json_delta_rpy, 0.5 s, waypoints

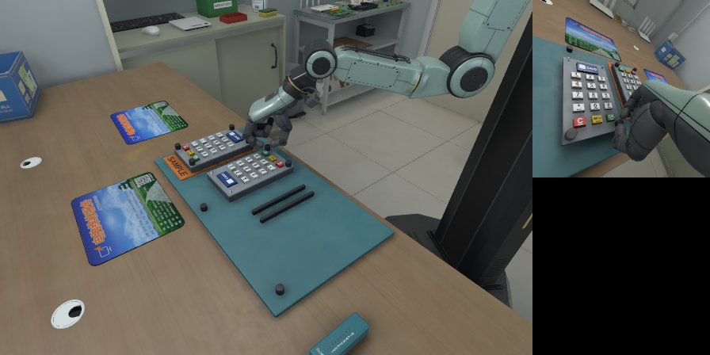R 598 -35 39, 0 -1 -100, 98 -19 0, 5, tips 22 39 129, 24 73 131, 8 53 88, -13 49 79. Base. Camera 656 705 522, -6 -78 -62, -100 9 -2

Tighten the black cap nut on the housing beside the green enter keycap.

{"arm": {"position": {"x": 2.0, "y": -0.2, "z": 0.0}, "rotation": {"roll": 0.0, "pitch": -0.4, "yaw": 30.9}, "grip": 0.05, "thumb": {"thumb_x": 0.1, "thumb_y": 0.1, "thumb_z": 0.0}, "middle": {"middle_x": 0.0, "middle_y": 0.0, "middle_z": 0.4}, "ring": {"ring_x": 0.0, "ring_y": -0.2, "ring_z": 0.3}}, "base": {"forward": 0.0, "left": 0.0, "turn_left": -0.1}}
